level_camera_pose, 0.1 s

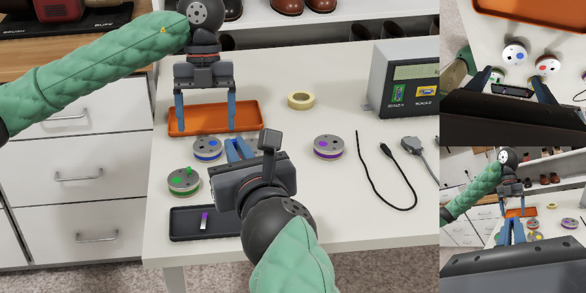R 0 427 581, -22 9 97, 97 -4 22, 7. L -54 505 766, -1 94 -34, 100 1 -1, 86. Camera 585, -3 59 81, 100 5 0
R500607395478509597597496522007 L487626442499594466600501499086

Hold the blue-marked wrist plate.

R500608395478513597597492523000 L486629444499596471600500497086
